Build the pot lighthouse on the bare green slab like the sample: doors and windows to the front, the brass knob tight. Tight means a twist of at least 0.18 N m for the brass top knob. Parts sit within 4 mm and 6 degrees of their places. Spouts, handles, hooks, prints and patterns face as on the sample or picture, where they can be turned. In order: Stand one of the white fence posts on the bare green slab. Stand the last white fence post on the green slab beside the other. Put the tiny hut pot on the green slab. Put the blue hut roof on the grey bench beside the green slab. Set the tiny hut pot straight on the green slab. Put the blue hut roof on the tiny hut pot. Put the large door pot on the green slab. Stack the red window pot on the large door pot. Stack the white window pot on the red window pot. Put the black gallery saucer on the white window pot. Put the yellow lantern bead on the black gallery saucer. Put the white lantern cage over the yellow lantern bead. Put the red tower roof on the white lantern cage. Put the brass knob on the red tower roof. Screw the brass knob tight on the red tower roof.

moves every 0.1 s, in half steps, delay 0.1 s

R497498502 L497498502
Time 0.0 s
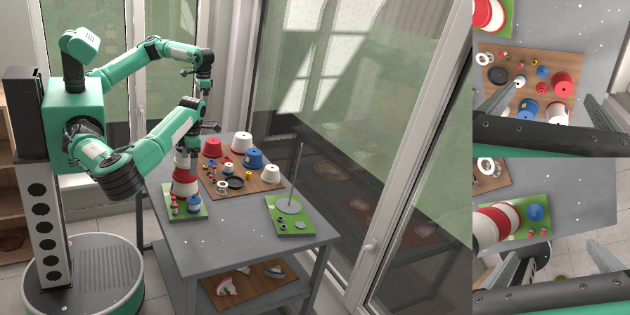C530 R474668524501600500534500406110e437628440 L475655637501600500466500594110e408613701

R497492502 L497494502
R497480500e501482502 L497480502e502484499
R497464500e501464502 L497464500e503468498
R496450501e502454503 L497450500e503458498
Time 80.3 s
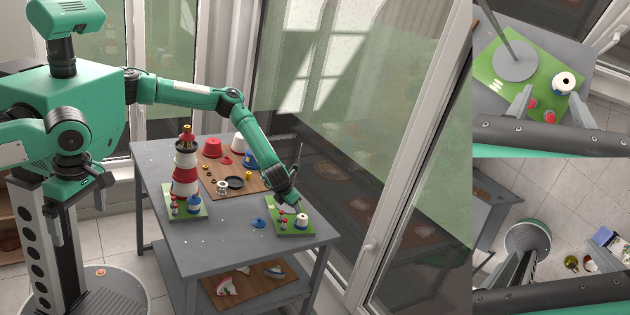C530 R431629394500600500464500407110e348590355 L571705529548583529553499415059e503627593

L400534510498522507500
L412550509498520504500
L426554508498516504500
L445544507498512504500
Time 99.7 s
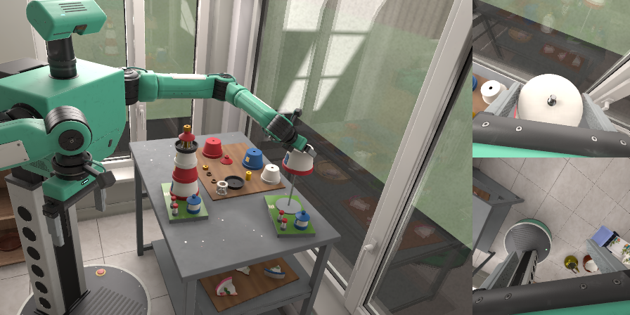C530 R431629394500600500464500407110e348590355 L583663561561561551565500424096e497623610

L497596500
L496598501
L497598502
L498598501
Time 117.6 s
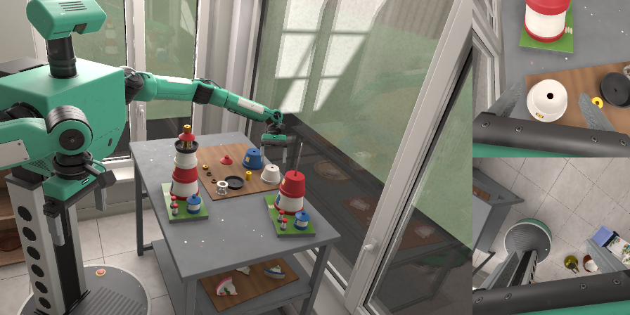C530 R431629394500600500464500407110e348590355 L565708612505574433400500492092e473639639

hold
hold
L499500498
L500514493
L500528487
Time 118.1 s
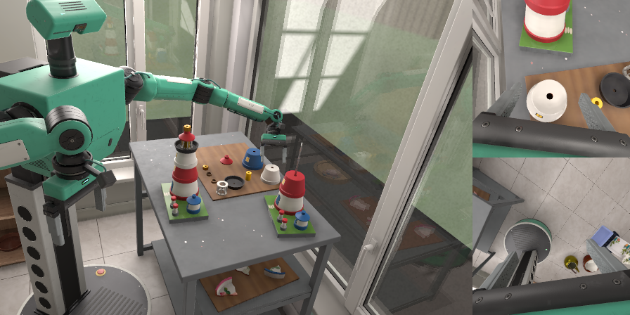C530 R431629394500600500464500407110e348590355 L565708612505574433400500491092e473640638

L499538486
L499538486500498497500
L499532488
L497522492500500500500
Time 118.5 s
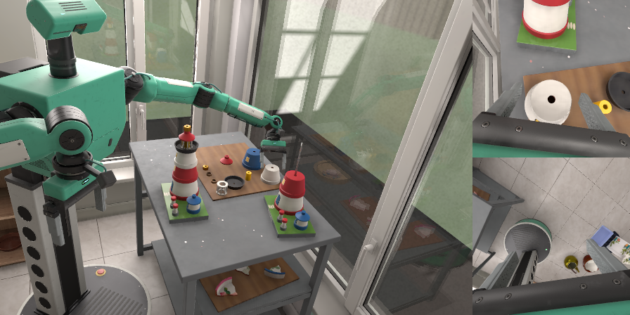C530 R432629394500600500464500407110e348590355 L565716609507574433400501491092e474644636

L498510494
hold
hold
L497496500500500500476
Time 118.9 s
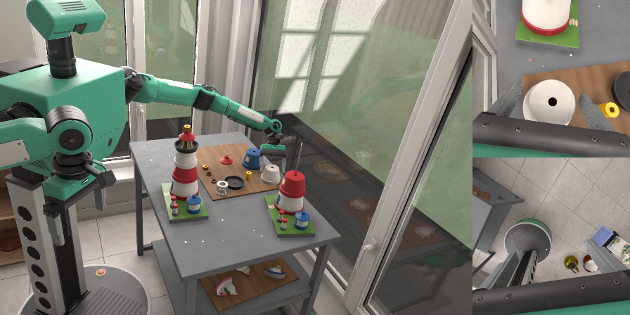C530 R431629394500600500464500407110e348590355 L565719608506574433400500491092e475645635

hold
L497498500
hold
hold
L497498500502500499493
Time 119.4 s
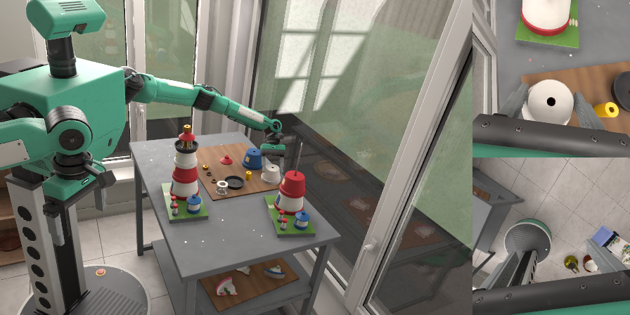C530 R431629394500600500464500407110e348590355 L565718608506574433400500491072e475645635

L497498500502500499504
hold
hold
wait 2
L497474500
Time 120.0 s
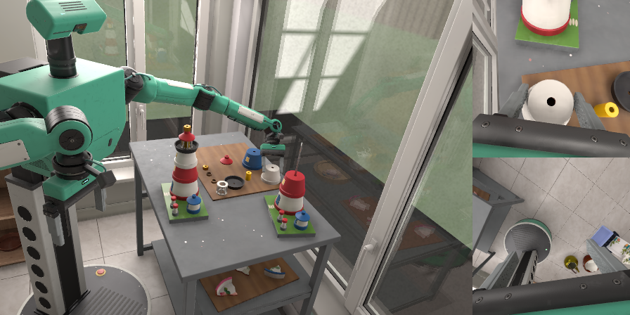C530 R431629394500600500464500407110e348590355 L565718608506574433400500491072e475645635

L498450497500498500500e494468519
L498436491499490498500
L498438481499482498500
L500442473500472500500
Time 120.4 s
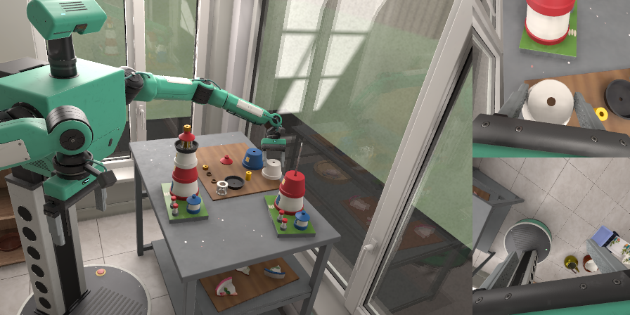C530 R431629395500600500464500407110e348591355 L565708606511574434401500484072e470637642

L500444467500466500500
L499446466499462498500
L498446464499462498500
L498446464500462500500
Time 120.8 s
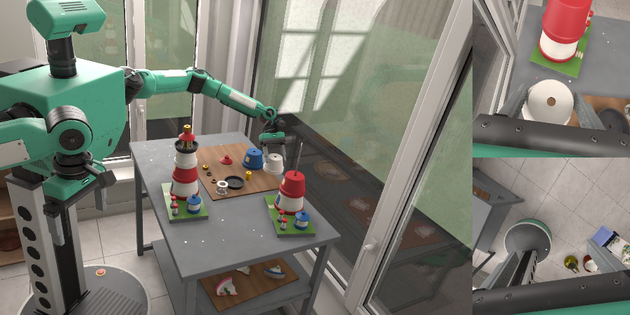C530 R431629394500600500464500407110e348590355 L566697599528574439409501458072e462629650

L499446466498462501500
L499448466498462501500
L499448466499462498500
L499448466500460500500
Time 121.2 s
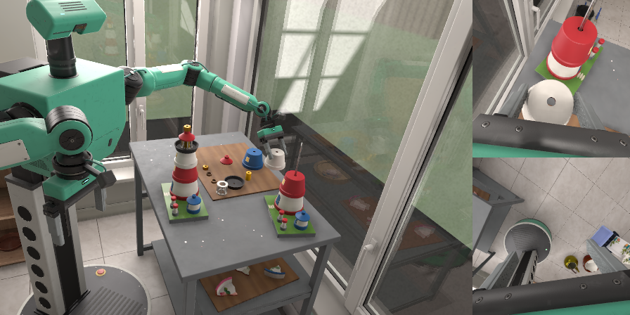C530 R431629394500600500464500407110e348590355 L566686592544574449424501435072e457623653

L498448467500460500500
L498448467500462500500
L496448468498462501500
L496448468498460501500
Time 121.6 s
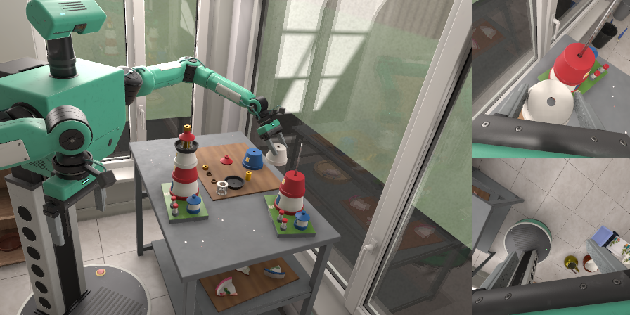C530 R431629394500600500464500407110e348590355 L566675585556574464446500416072e457621654

L497448470500460500500
L497448470500460500500
L497446470500462500500
L496448468500462500500
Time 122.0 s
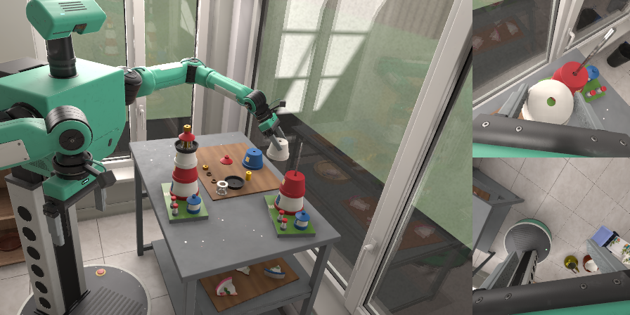C530 R431629394500600500464500407110e348590355 L566665578564574481472500404072e461622651

L496446468500460500500
L494448469500460500500
L494448469500462500500e553504457
L492448469500462500500e555500453
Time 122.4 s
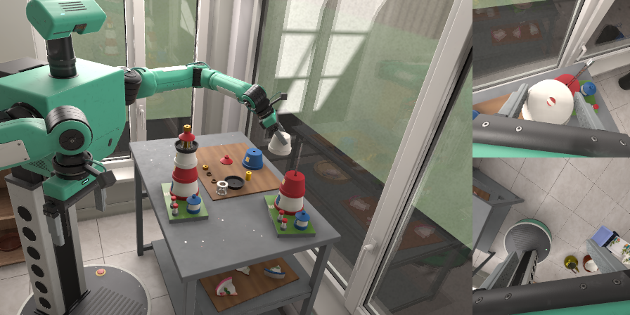C530 R431629394500600500464500407110e348590355 L565654572567574500501500400072e471624644

L492448469500460500500e557498449
L493450470500460500500
L493448470500462500500
L493450470500464500500
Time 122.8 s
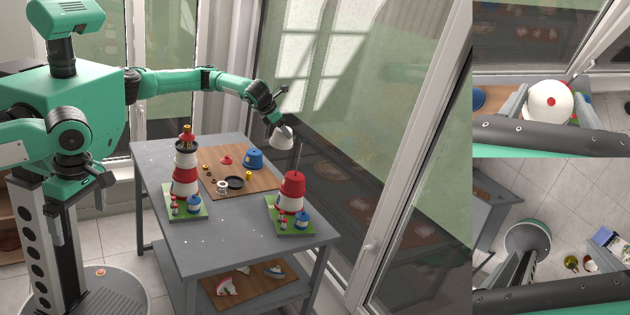C530 R431629394500600500464500407110e348590355 L564643565564574519529500404072e482623633

L491454472500466500500
L493462478502472499500
L494472485502480499500
L495486494500490500500
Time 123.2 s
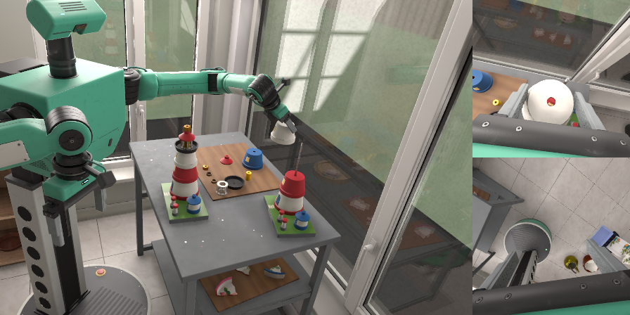C530 R431629394500600500464500407110e348591355 L563636560559574532548500412072e490621623

hold
hold
hold
L497498500
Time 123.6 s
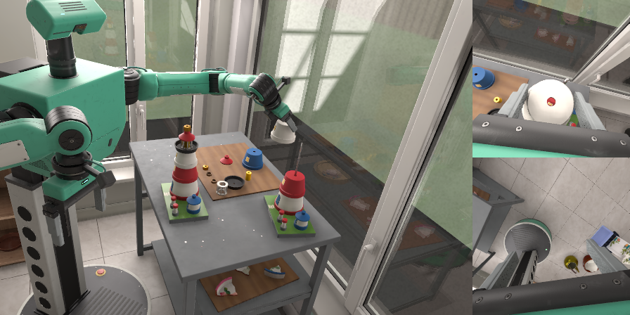C530 R431629394500600500464500407110e348591355 L563635560558574533550500413072e491621622

hold
hold
hold
hold
L523498500
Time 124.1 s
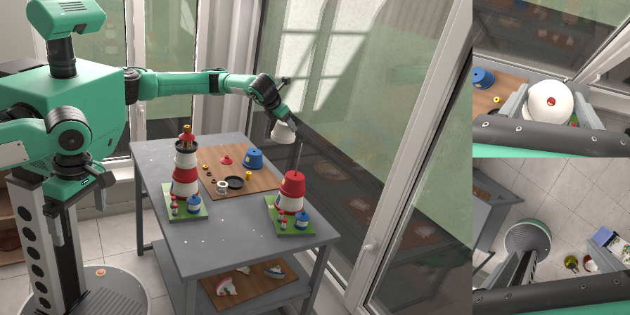C530 R431629394500600500464500407110e348591355 L563635560558574533549500413072e491621622

L550500500
L574504499500502500500
L583510500
L567530502
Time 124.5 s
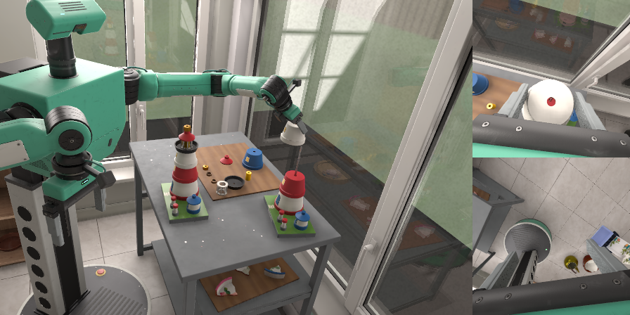C530 R431629394500600500464500407110e348591355 L577637559558575533549500413072e494621616

L540550503500502497500
L517564502
L502566503
L498556501
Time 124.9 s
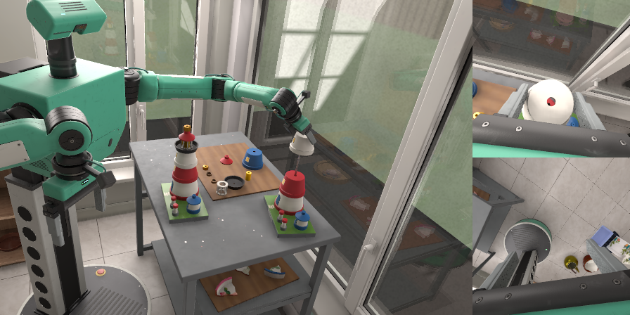C530 R431629394500600500464500407110e348591355 L583649560559574532548500412072e494626615

L497544500
L497542500
L496550501
L497566502
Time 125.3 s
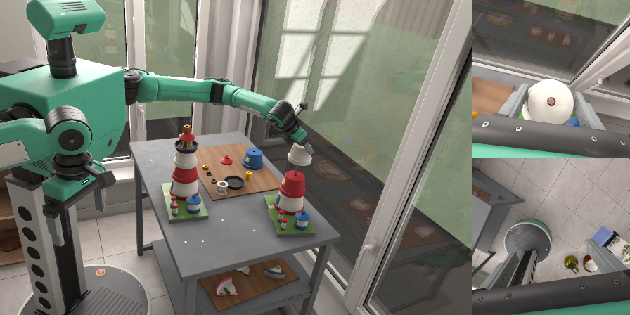C530 R431629394500600500464500407110e348591355 L583660560559574532548500412072e494630616

L497578502e496526498
L497576500e496522498
L497560500
L497540500
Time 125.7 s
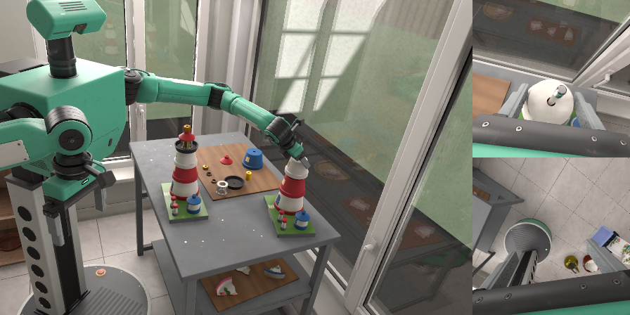C530 R431629394500600500464500407110e348590355 L583676560559574532548500412072e493635616

L497522500
L497510502
L497504502
hold
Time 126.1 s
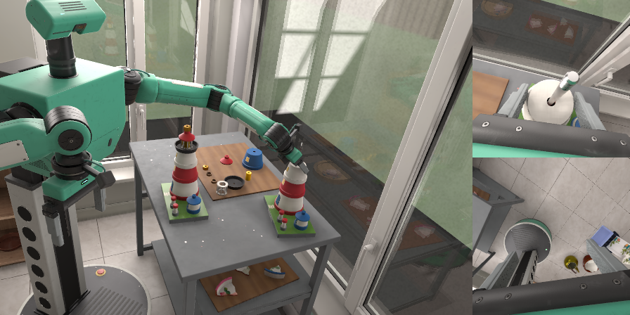C530 R431629394500600500464500407110e348590355 L583678560559574532548499412072e492637616

hold
L498500501500500500500
hold
hold
hold
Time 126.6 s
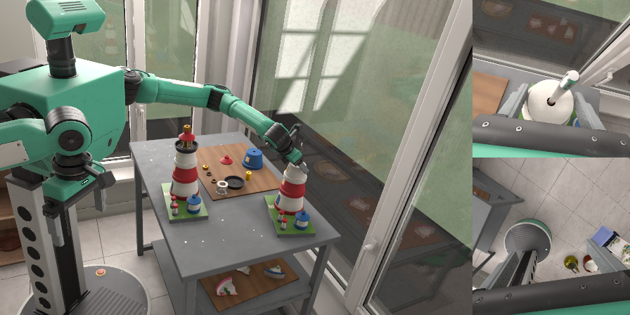C530 R431629394500600500464500407110e348590355 L583678560560574532548499412072e492637616

L498498501
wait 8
L498498501500500500515
hold
hold
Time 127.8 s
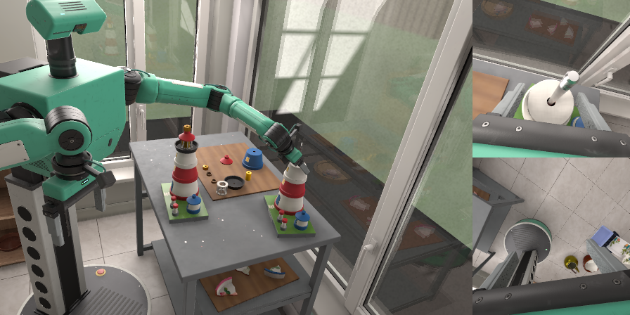C530 R431629394500600500464500407110e348590355 L583678560559574532548499412087e492637616

hold
L490490497
L476476491
L458466481
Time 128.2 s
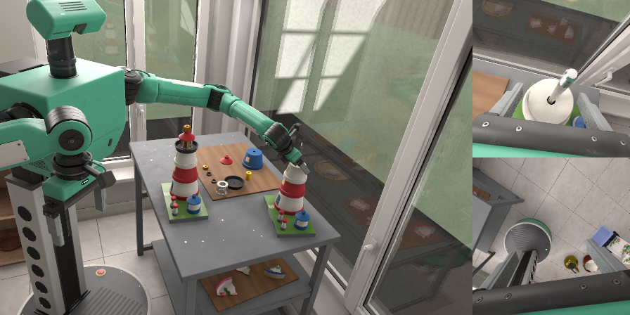C530 R431629394500600500464500407110e348590355 L581676559559574532548499412087e492636616

L444464475500498500500
L430480470500494503521
L417508470498488504500
L410536480499484506500
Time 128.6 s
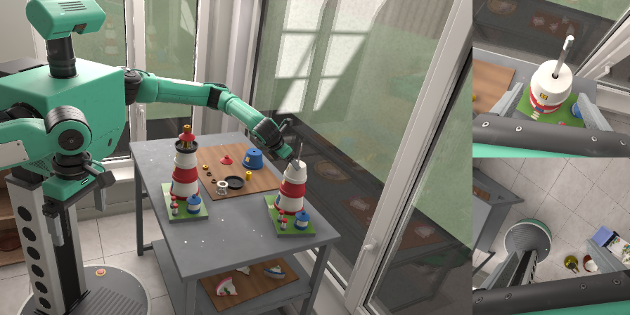C530 R431629394500600500464500407110e348590355 L567673552557575534552499414108e492636617

L411552502498480507500
L415560527495476506500
L425564549495474506500
L434564565495476506500
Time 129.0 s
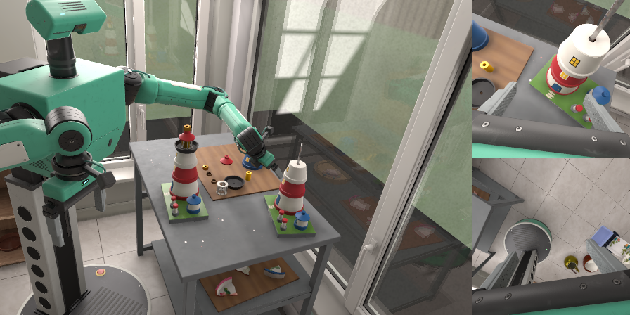C530 R431629394500600500464500407110e348590355 L549685556548578540565499424108e487642621

L441562572495476506500e463506548
L443562573495476506500e462500549
L444562572495476506500
L444562572493476508500
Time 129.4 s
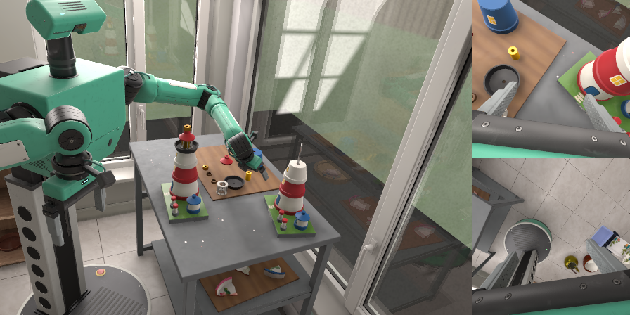C530 R431629394500600500464500407110e348590355 L537699572537581545577499437108e479642632

L444562572492476506500
L445560569494476505500
L448558567494478505500
L455550559495480504500
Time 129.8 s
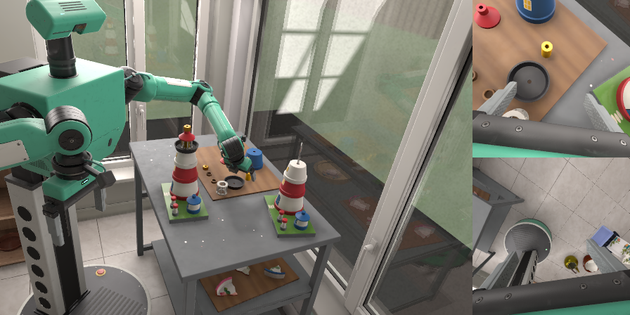C530 R431629394500600500464500407110e348590355 L526712586526585546587499451108e470641641

L464536545497484502500
L476522528497490502500
L488510514
hold
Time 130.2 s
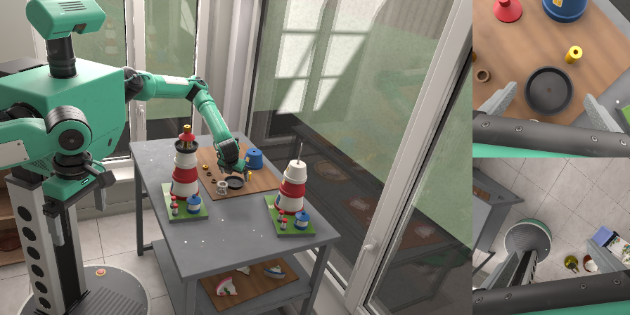C530 R431629394500600500464500407110e348590355 L521718593521586546591500458108e466640645

L499498498
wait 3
L498498501
hold
hold
